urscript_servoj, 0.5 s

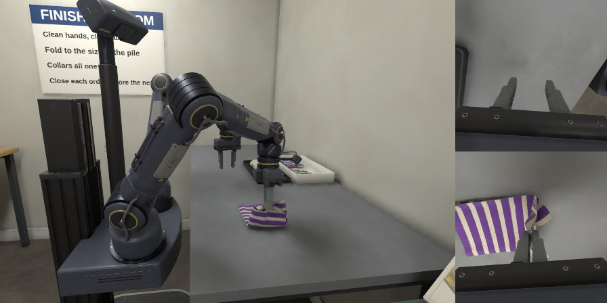R joints 8 30 36 96 -42 77 42, 453 -155 72, 0 -12 -99, 0 -99 12, 4. L joints -11 7 2 110 -21 68 -53, 375 200 101, 0 0 -100, -97 -26 0, 46. Torso joints 370. Base. Camera 221 -826 401, 15 96 -22, 99 -15 1
servoj([0.1447, 0.5214, 0.6295, 1.6830, -0.7392, 1.3406, 0.7395]) # right
rq_move(246) # right
servoj([-0.1854, 0.1304, 0.0408, 1.9205, -0.3741, 1.1934, -0.9283]) # left
rq_move(148) # left
set_torso([0.370])
set_base([0.000, 0.000, 0.0000])

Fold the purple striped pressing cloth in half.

servoj([0.0429, 0.5651, 0.6188, 1.6466, -0.7602, 1.3974, 0.8217]) # right
rq_move(244) # right
